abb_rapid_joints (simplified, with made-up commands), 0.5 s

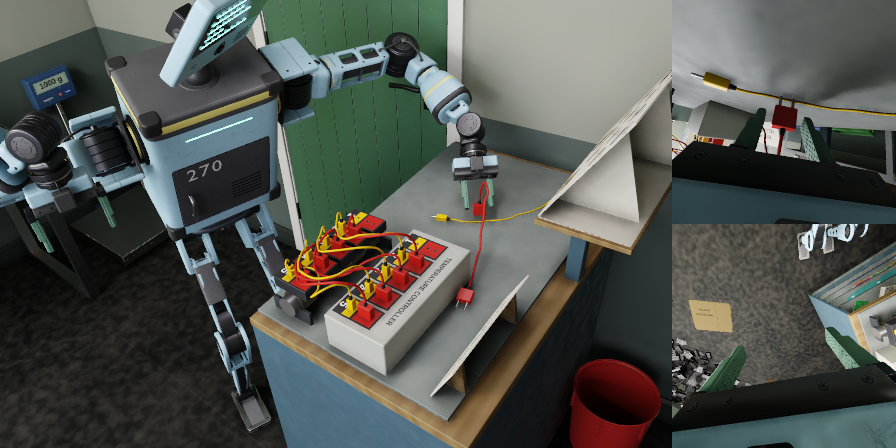R joints 138 77 -80 124 -63 115 -126, 321 -367 310, 0 0 -100, 0 100 0, 110. L joints 90 92 -94 93 146 -30 -75, 480 518 51, 65 -44 -62, 56 83 0, 50. Torso joints 448. Base. Camera 1362 -342 936, -71 36 -60, 52 85 -11
T_ROB_R: MoveAbsJ [137.9,77.4,-79.8,124.4,-63.1,115.3,-126.3], v10, fine, tool0;
T_ROB_R: g_MoveTo 110.0;
T_ROB_L: MoveAbsJ [89.7,91.6,-93.9,92.8,146.4,-30.2,-75.0], v10, fine, tool0;
T_ROB_L: g_MoveTo 49.7;
Set_torso [448.4];
Set_base [0.0,0.0,0.0];

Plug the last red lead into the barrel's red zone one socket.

T_ROB_L: MoveAbsJ [89.6,91.3,-93.9,92.8,146.2,-29.9,-74.7], v10, fine, tool0;
T_ROB_L: g_MoveTo 17.7;
Set_base [0.2,0.0,0.0];
